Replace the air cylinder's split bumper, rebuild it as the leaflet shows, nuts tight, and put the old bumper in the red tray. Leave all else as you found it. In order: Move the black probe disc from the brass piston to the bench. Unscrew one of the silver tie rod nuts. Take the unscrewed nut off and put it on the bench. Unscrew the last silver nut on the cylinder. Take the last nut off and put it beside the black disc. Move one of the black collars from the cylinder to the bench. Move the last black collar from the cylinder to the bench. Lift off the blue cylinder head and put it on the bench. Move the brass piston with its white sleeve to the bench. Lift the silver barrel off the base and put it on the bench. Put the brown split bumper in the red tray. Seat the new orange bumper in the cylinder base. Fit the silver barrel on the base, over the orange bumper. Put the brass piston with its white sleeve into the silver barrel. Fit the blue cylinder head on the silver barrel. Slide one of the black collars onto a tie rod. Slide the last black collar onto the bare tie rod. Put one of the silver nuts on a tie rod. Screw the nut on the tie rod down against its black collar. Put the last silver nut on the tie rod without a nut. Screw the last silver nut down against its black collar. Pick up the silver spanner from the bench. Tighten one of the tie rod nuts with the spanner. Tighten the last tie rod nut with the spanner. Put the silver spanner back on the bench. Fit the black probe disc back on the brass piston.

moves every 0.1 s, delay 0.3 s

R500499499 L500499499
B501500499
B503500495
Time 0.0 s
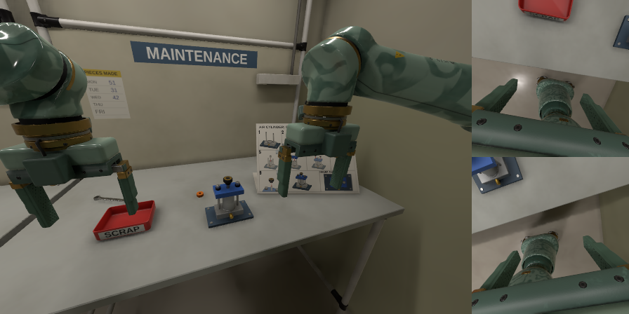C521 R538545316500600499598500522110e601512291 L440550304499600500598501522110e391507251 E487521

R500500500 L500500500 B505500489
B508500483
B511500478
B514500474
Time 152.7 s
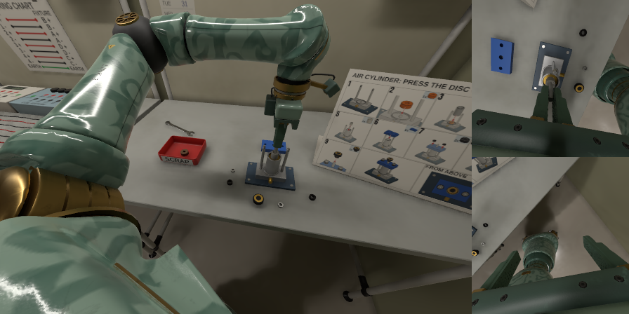C544 R598537254499600499574500433110e610501186 L527568330499600500482500402009e455515341 E542544

L500505500
L500505499
L499505499
L499504500
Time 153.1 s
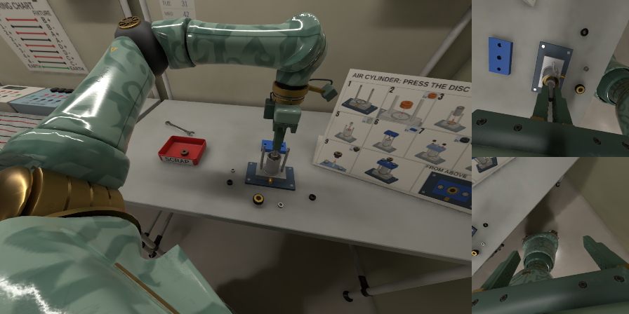C544 R598537254499600499574500433110e610501186 L527570330499600500482500402009e456516341 E542544

L499504500
L500504499
L500504499
L500503500
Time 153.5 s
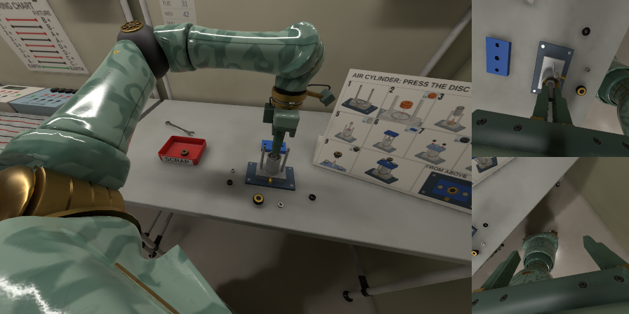C544 R598537254499600499574500433110e610501186 L527573330499600500482500402009e455518342 E542544

L499501500
hold
hold
L499501500500500500540
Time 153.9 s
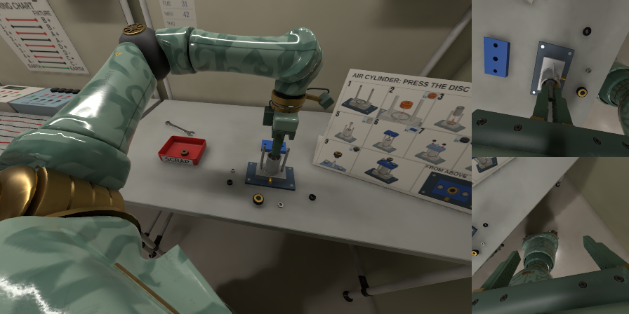C544 R599537254499600499574500433110e610501187 L527574330499600500482500402009e456518342 E542544

L499501500500500500540
L500501500500500500540
L500499499500500500529
L500499499
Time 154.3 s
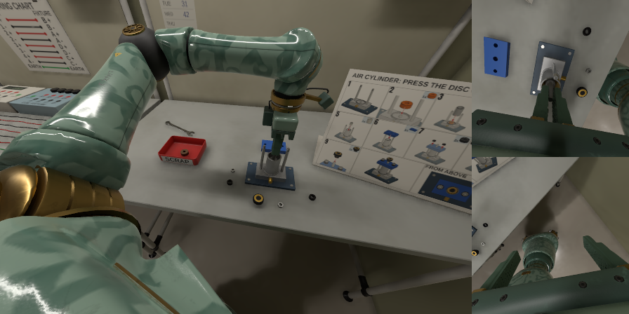C544 R599537254499600499574500433110e610501187 L527574330500600500482500402041e455519342 E542544

hold
hold
hold
hold
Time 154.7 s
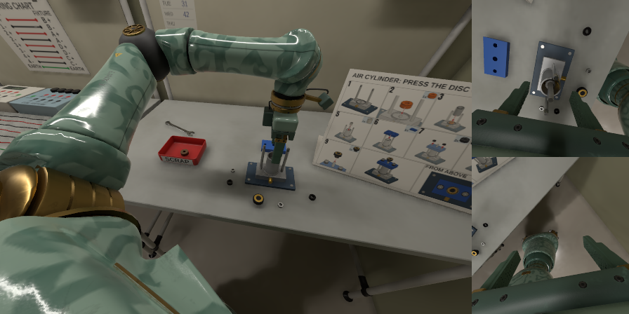C544 R598537254499600499574500433110e610501186 L527574330500600500482500402070e455519342 E542544

hold
L499495499
L499487499
L501478504
L503471511
L505474520
L507486530
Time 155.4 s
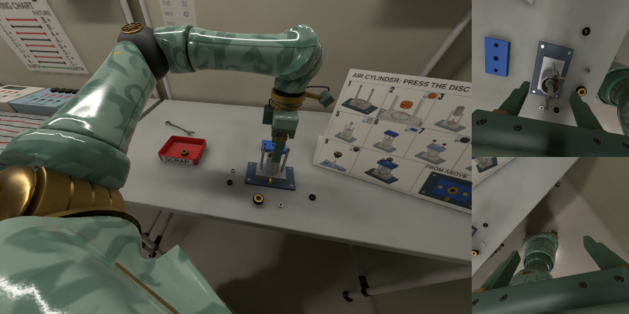C544 R598537254499600499574500433110e610501186 L527571330500600500482500402070e455516341 E542544

L509501537
L509515538
L509528535501500500500
L508540532
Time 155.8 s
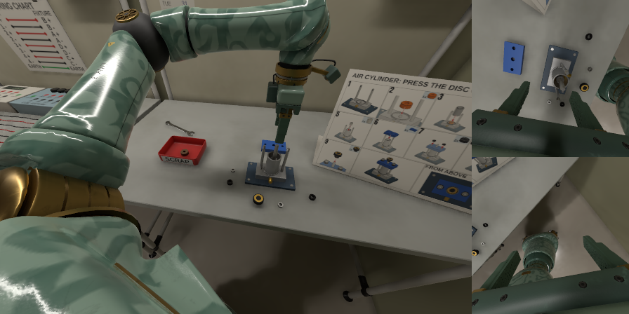C544 R599537254499600499574500433110e610501187 L530562341499600500482500402070e458515341 E542544

L507547529
L506550528
L505544524
L504531516
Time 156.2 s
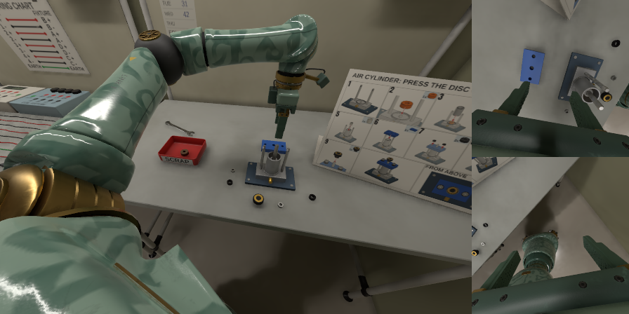C544 R598537254499600499574500433110e610501186 L534576355499600499481499402070e463525343 E542544

L502517509
hold
hold
L500500499
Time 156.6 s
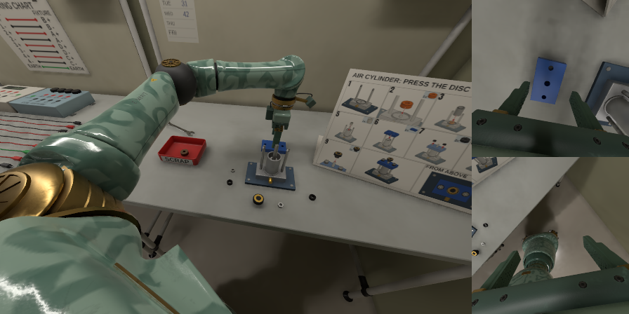C544 R598537254499600499574500433110e610501186 L536591364499600499481499402070e466534343 E542544

hold
hold
L500506500
L500512500
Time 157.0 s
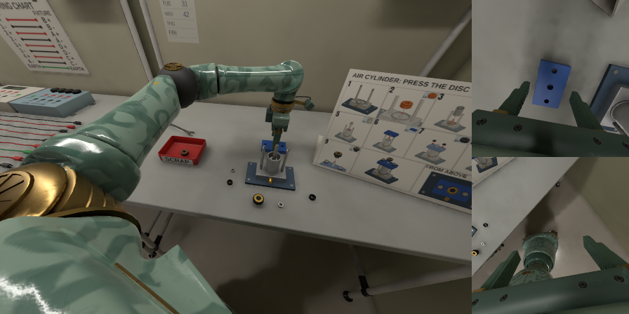C544 R599537254499600499574500433110e610501186 L536592364499600500481500402070e466534344 E542544

L500515500
L500514500
hold
L500502499
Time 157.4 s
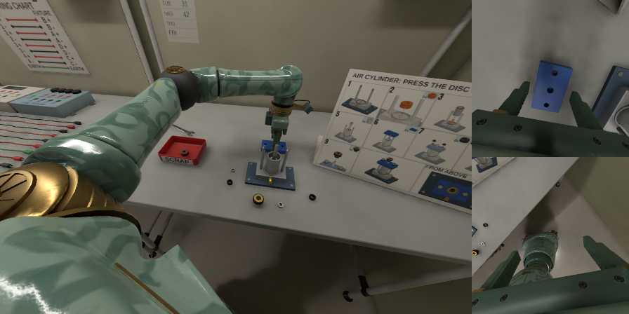C544 R598537254499600499574500433110e610501186 L536597364499600500481500402070e467537344 E542544

hold
hold
L499499500500500500460
L499499500500500500460
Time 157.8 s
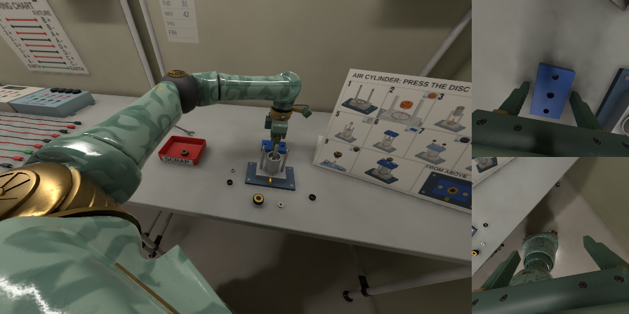C544 R598537254499600499574500433110e610501186 L536599364499600500481500402070e467538344 E542544

L499499500500500500460
L500499500500500500490
L500499500500500500490
L500499499500500500490
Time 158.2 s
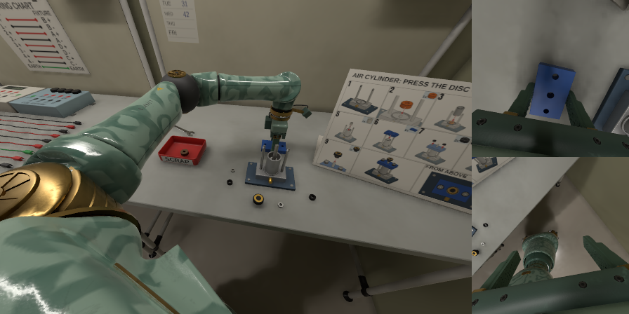C544 R598537254499600499574500433110e610501186 L536599364499600500481500402054e467538344 E542544

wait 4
L499492496
L497483492
L496468486e493480500
L494456480e490470498
L494447476e491468497
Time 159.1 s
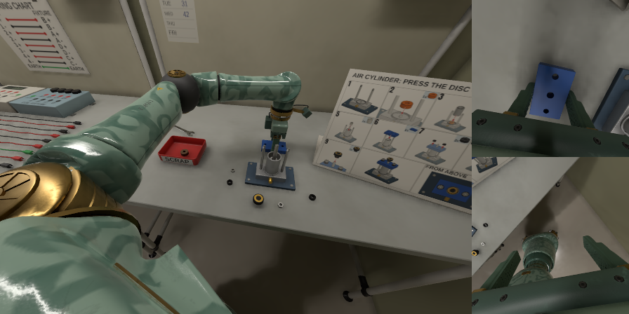C544 R598537254499600499574500433110e610501186 L536598364499600500481500402054e466537344 E542544

L493445474e492467495
L493451474
L493457473
L491470468
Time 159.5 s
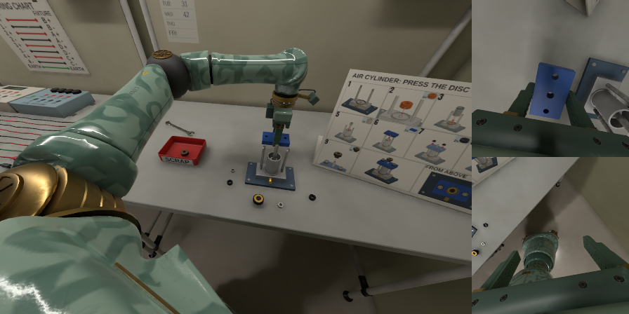C544 R598536254499600499574500433110e610501187 L534579355500600501481501402054e461523343 E542544

L491481464
L491490463
L491496467
L493502476
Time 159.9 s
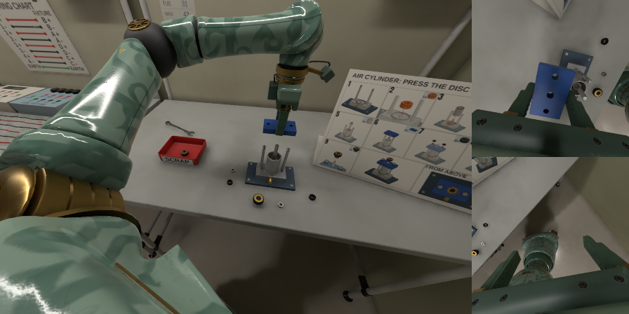C544 R599537254499600499574500433110e610501187 L530564343499600501482501402054e457514340 E542544

L496505487
L499504494
L500501498
hold
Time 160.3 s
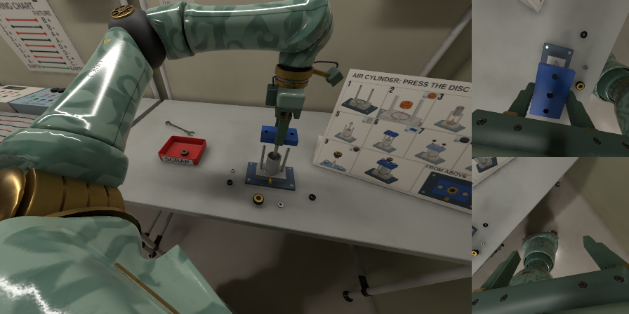C544 R599537254499600499574500433110e610501187 L527563331499600501482501402054e455512340 E542544

hold
hold
L500501499
L499504499
L499505499
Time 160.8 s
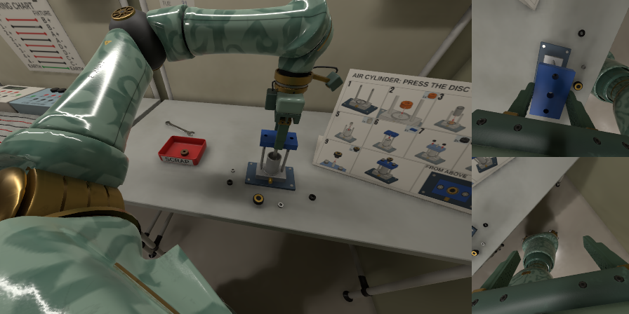C544 R599537254499600499574500433110e610501186 L527564330499600500481500402054e455513340 E542544

L499504500
L500504500
L500505499
L500505499
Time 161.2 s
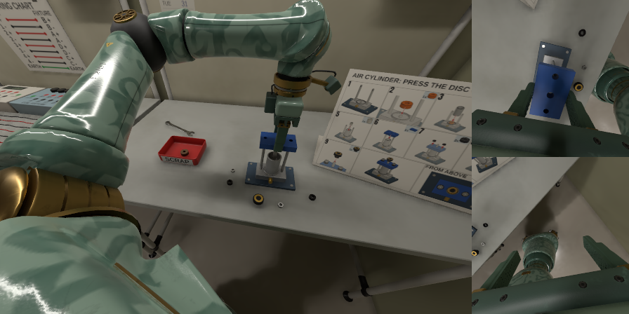C544 R599537254499600499574500433110e610501186 L527566330499600500482500402054e455514340 E542544

L499504499
L499504500
L499505500
L500505500
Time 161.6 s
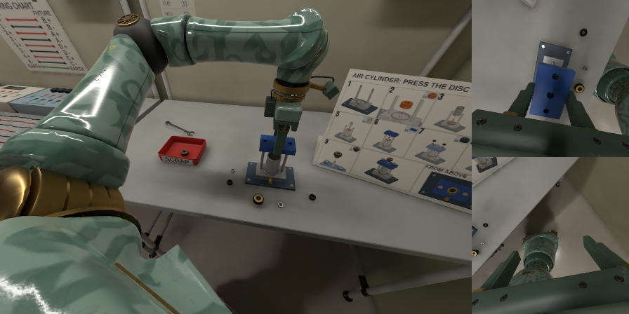C544 R599537254499600499574500433110e610501186 L527569330499600500481500402054e455515341 E542544

L500504499
L500504499
L499505499
L499505500
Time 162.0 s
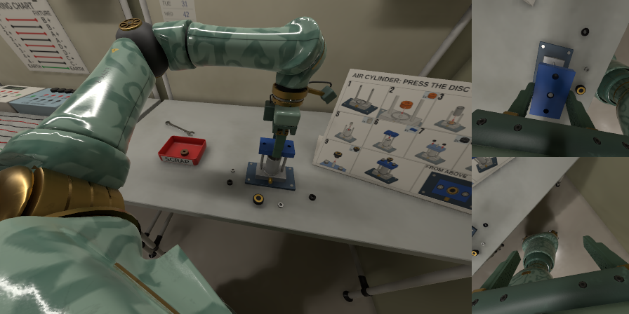C544 R599537254499600499574500433110e610501186 L527571330499600500481500402054e456517341 E542544

L499504500
L500504499
L500505499
L499505500
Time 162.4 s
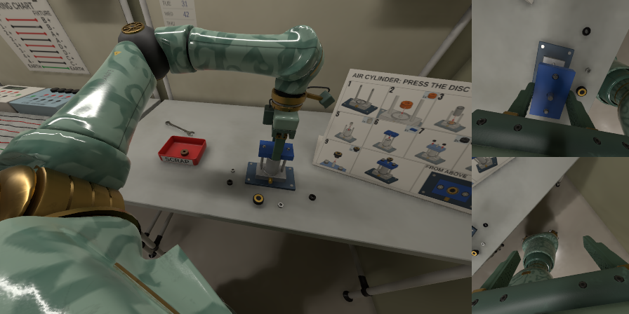C544 R599537254499600499574500433110e610501186 L527574330499600500481500402054e455518342 E542544

L499504500
L500503499
L500502499
hold
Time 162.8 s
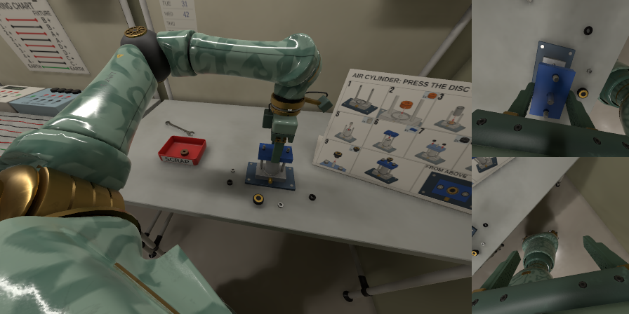C544 R599537254499600499574500433110e610501186 L527576330499600500481500402054e456519342 E542544

hold
L499501500500500500512
hold
hold
hold
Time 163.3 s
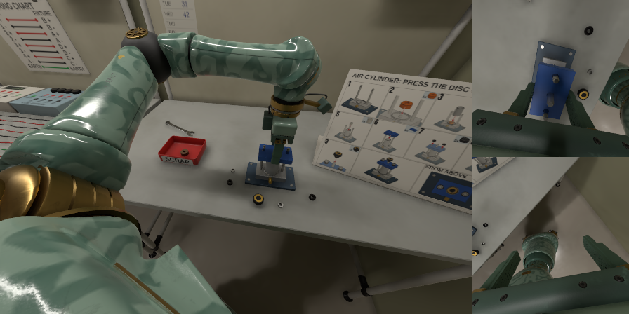C544 R599537254499600499574500433110e610501187 L527577330499600500481500402054e456520342 E542544

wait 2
L500496499
L500489499
L501480498
L503471497
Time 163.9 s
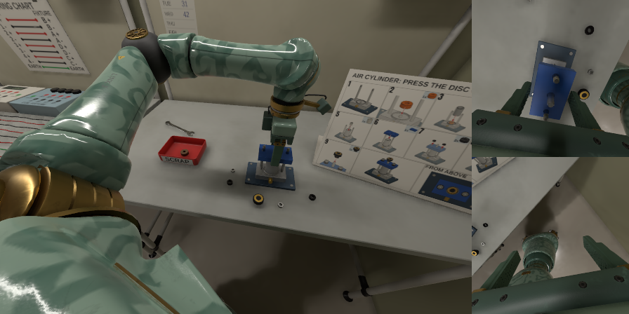C544 R599537254499600499574500433110e610501186 L527577330499600500481500402066e456520342 E542544

L508471493
L516478487
L524489482
L528499479
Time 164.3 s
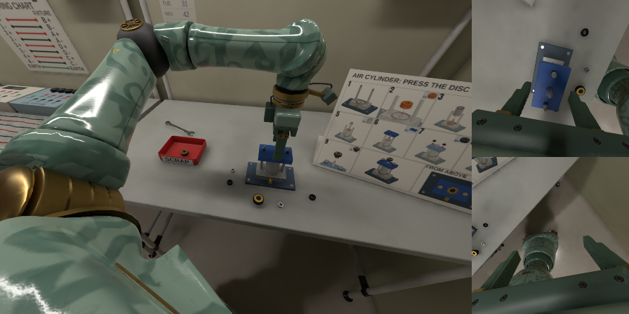C544 R599537254499600499574500433110e610501186 L528568329499600500481500402066e457514340 E542544

L527511479
L524522481
L521533483
L520543484
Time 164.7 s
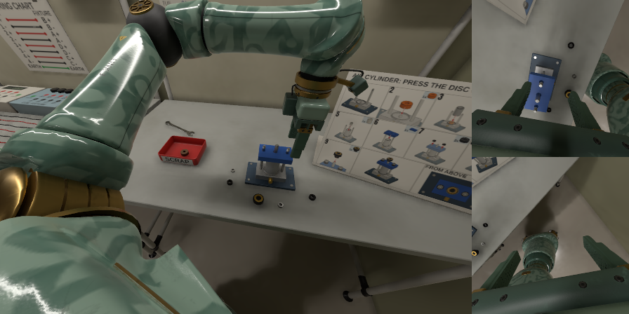C544 R599537254499600499574500433110e609501187 L538565322499600501482500402066e469511337 E542544

L520547485
L519546486
L516538488
L510526492
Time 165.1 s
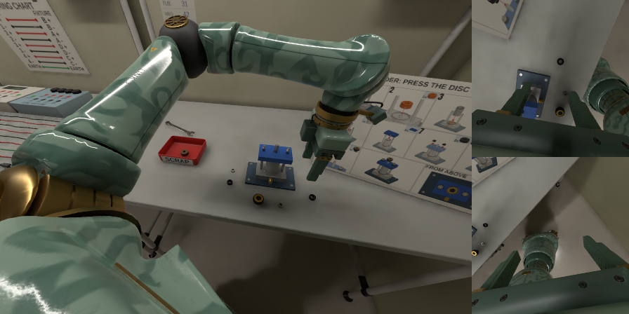C544 R599537254499600499574500433110e610501187 L547580314499600500481500402066e481520337 E542544

L505514495
L501505498
hold
L500500500
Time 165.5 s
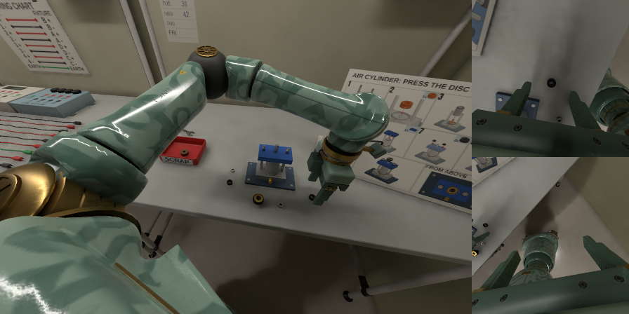C544 R598537254499600499574500433110e609501186 L553594310499600500481500402066e487527336 E542544

hold
L500502500500500500464
L499507500
L499510500
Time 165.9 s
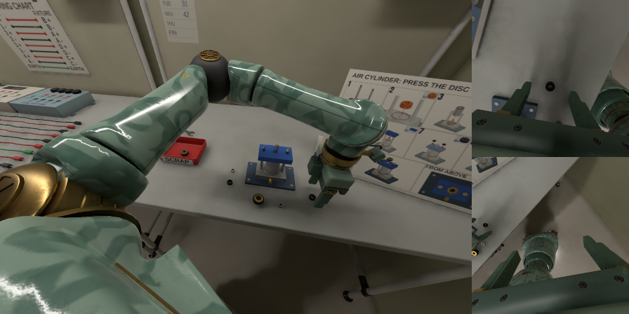C544 R599537254499600499574500433110e610501186 L554595310499600500481500402066e487527336 E542544

L499511500
L499508500
L500504500
hold
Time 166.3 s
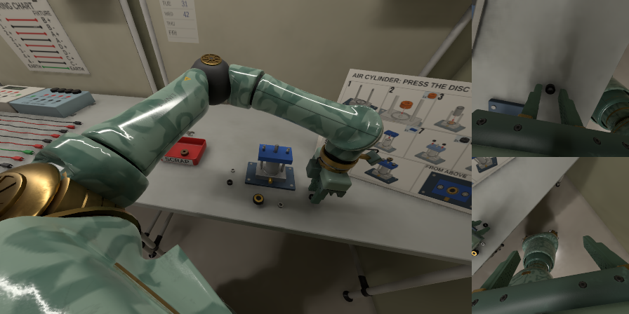C544 R599537254499600499574500433110e610501186 L554598310499600500481500402030e487530336 E542544

hold
L499499499
L499499499500500500470
hold
hold
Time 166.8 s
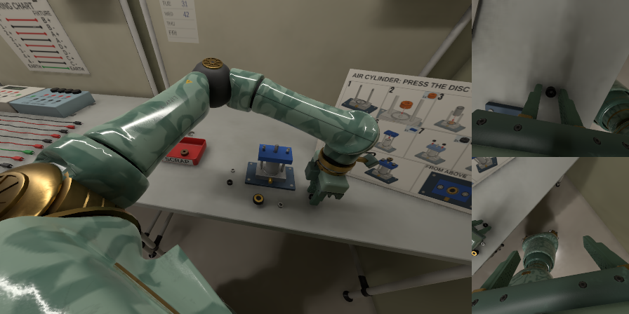C544 R599537254499600499574500433110e610501186 L554600310499600500481500402030e488530336 E542544

hold
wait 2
L498493501
L496485504
L492471507
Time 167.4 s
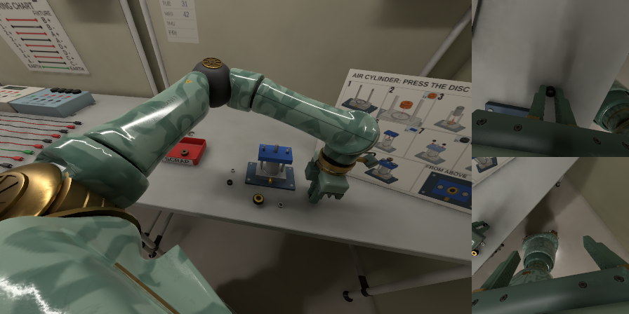C544 R599537254499600499574500433110e610501186 L554599310499600500481500402017e488530336 E542544

L488460510
L486451512
L485449513
L486453513
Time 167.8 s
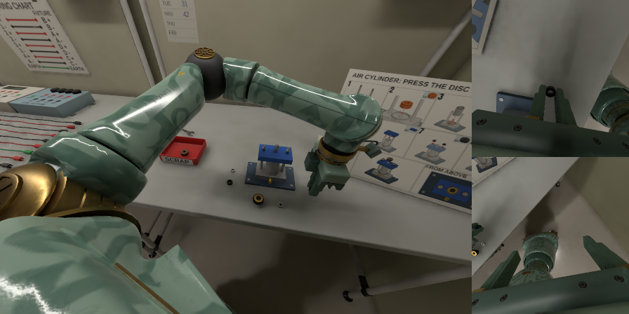C544 R599537254499600499574500433110e610501186 L551588313500600500481500402017e483524337 E542544

L486461513
L483472515
L480482519
L479492520
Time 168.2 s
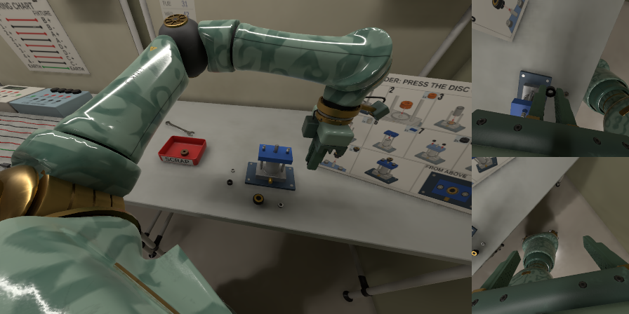C544 R599537254499600499574500433110e610501187 L545569319500600500481500402017e475513337 E542544

L480498519
L485502513
L492505507
hold
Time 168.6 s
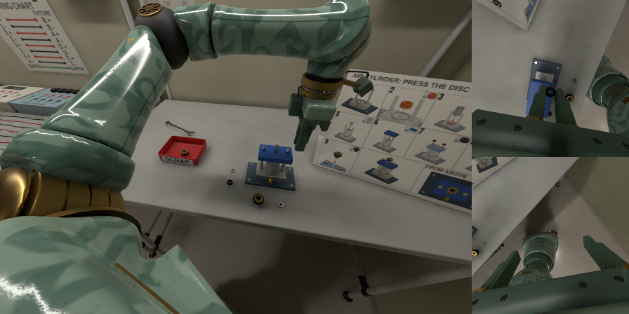C544 R599537254499600499574500433110e610501186 L537565327499600500481500402017e465512339 E542544

L499501500
hold
hold
L500500500
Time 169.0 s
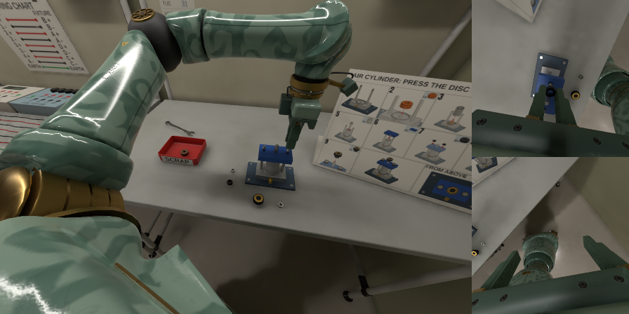C544 R599537254499600499574500433110e610501186 L535566329499600500481500402017e463513339 E542544

L500501500
L500503499
L499504499
L499504500
L500505500
L500505500
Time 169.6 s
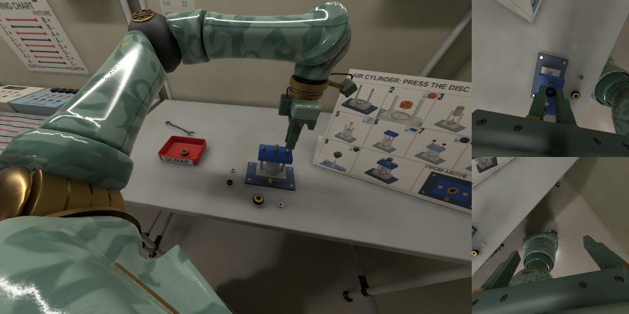C544 R599537254499600499574500433110e610501186 L535567329499600500481500402017e463514340 E542544

L500504499
L499504499
L499505500
L499505500
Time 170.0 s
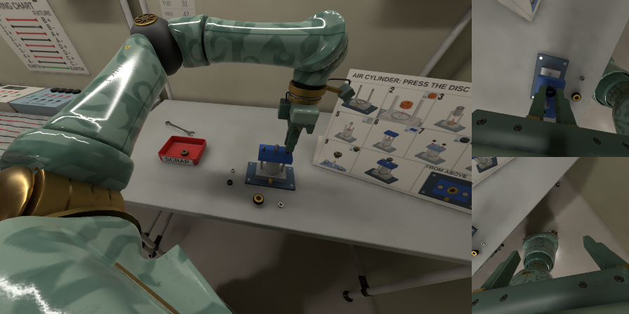C544 R599537254499600499574500433110e610501186 L535569329499600500482500402017e463515340 E542544

L500504499
L500505499
L500507499
L500508499
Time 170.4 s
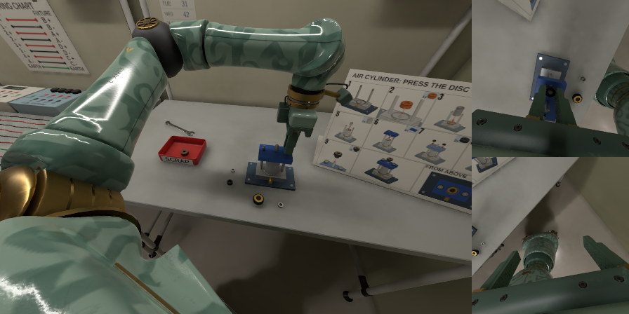C544 R599537254499600499574500433110e610501187 L535571329499600501481500402017e463516341 E542544

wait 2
L500507499
L500505499
L500503499
L500500499
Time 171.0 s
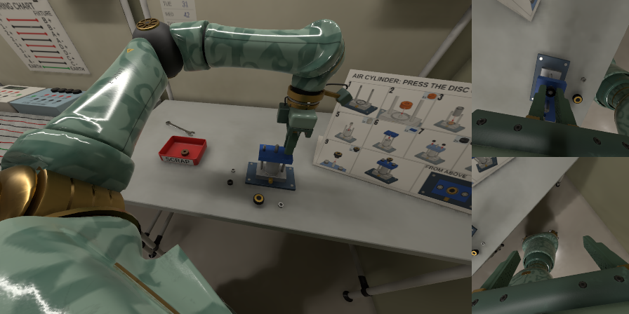C544 R599537254499600499574500433110e610501187 L535571329500600501482501402017e463516341 E542544

L500499499
L500497499
L499496499
hold
hold
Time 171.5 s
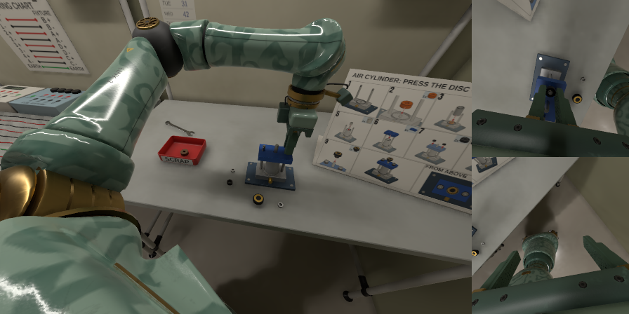C544 R598537254499600499574500433110e610501186 L535571329499600500481500402017e463516340 E542544

hold
L500500500
hold
L501501500
L501503499
L500504499
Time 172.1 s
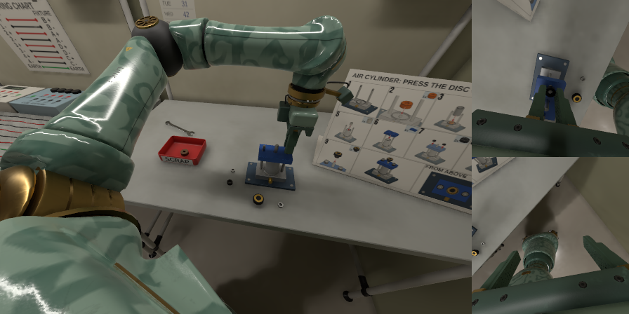C544 R598537254499600499574500433110e610501186 L535570329499600500481500402017e463516340 E542544

L499505500
L499506500
L499508500
L499509500
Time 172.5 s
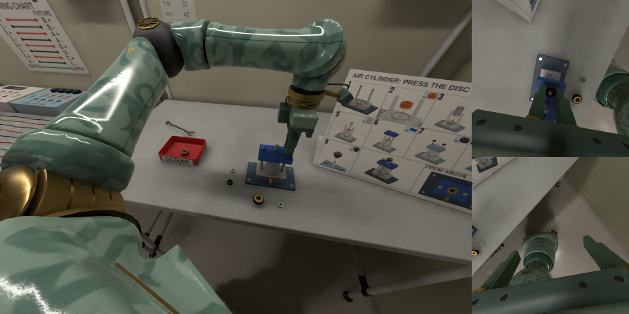C544 R599537254499600499574500433110e610501187 L535571329499600501481501402017e464516341 E542544

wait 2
L499507500
L499505500
L499503500
L499501500
L499499500
L499497500
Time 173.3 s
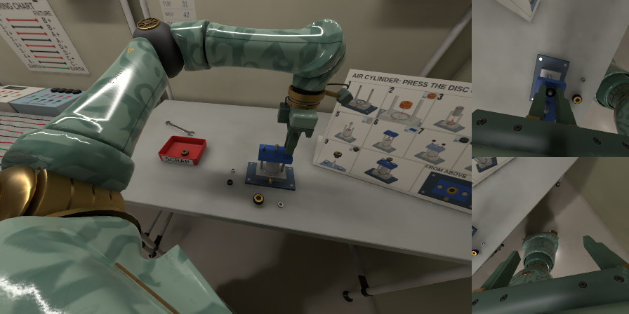C544 R599537254499600499574500433110e610501187 L535571329499600501482500402017e464516341 E542544

hold
L500498499
hold
hold
hold
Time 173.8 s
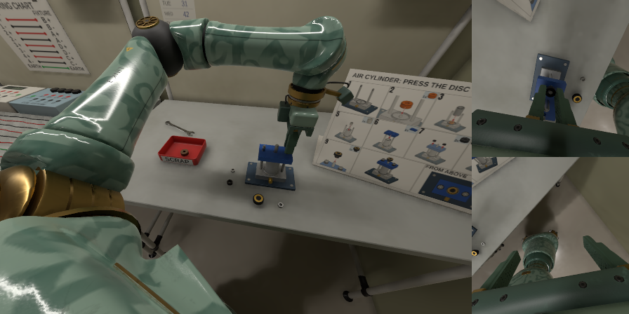C544 R598536254499600499574500433110e610501186 L535570329499600500481500402017e463516340 E542544

L499500500
L499501500
L499503500
L500504499
L500504499
L499504499
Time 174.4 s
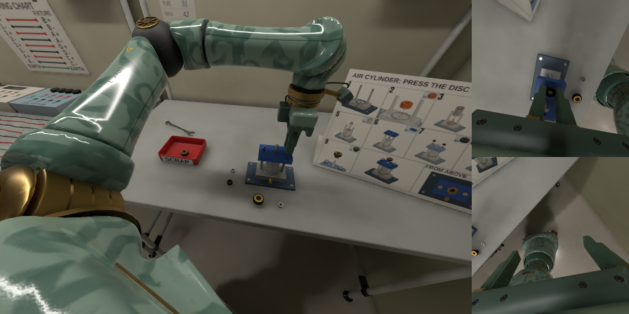C544 R598537254499600499574500433110e610501186 L535571329499600500481500402017e463516340 E542544

L499504500
L500503500
L500501500
hold
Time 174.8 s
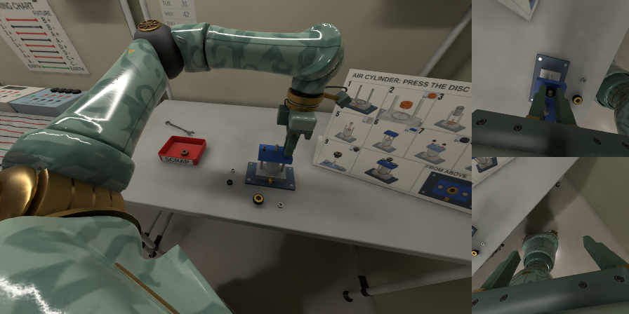C544 R599537254499600499574500433110e610501186 L535573329499600500481500402017e463517341 E542544

hold
L499501500500500500514
hold
hold
hold
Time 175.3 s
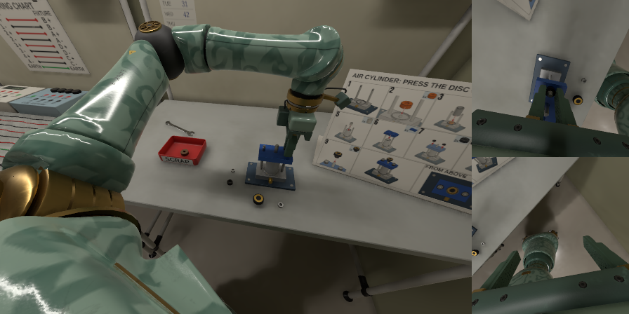C544 R599537254499600499574500433110e610501187 L535573329499600500481500402017e464517341 E542544

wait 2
L500496500
L500489500
L496480499
L490472497
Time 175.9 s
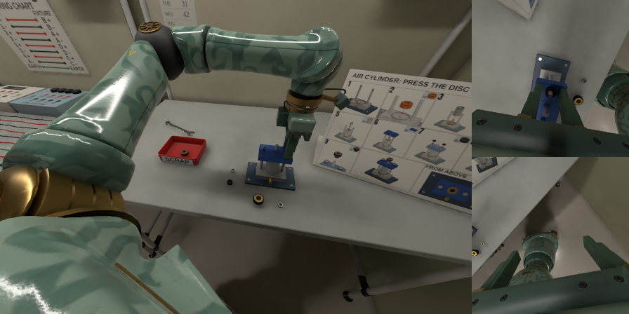C544 R599537254499600499574500433110e610501186 L535573329499600500482500402031e463517341 E542544

L480474496
L470483495
L463495495
L459506494500500500500
